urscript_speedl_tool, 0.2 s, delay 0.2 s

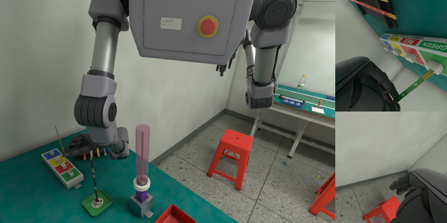R 316 228 1014, 0 100 0, 13 0 99, 96, tips 15 -12 123, 26 105 124, 5 106 125, -16 106 122, -40 102 103. L -377 514 585, -68 2 -73, 69 -30 -66, 4, tips 15 -37 124, 21 -57 125, 5 -56 125, -12 -43 56, -28 -41 50. Base. Camera 643, 3 44 90, 100 -8 0

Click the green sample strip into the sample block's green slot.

speedl(in_tool([0.000, 0.000, 0.000, 0.00, 0.00, 0.00]), a=5) # right
rq_move(0) # right
set_thumb([0.000, 0.000, 0.000]) # right
set_index([0.000, 0.000, 0.000]) # right
set_middle([0.000, 0.000, 0.000]) # right
set_ring([0.000, 0.000, 0.000]) # right
set_little([0.000, 0.000, 0.000]) # right
speedl(in_tool([0.014, 0.024, -0.002, 0.00, -0.01, -0.33]), a=5) # left
rq_move(255) # left
set_thumb([0.000, 0.000, 0.000]) # left
set_index([0.000, 0.000, 0.000]) # left
set_middle([0.000, 0.000, 0.000]) # left
set_ring([0.000, 0.000, 0.000]) # left
set_little([0.000, 0.000, 0.000]) # left
set_base([0.000, 0.000, 0.00])
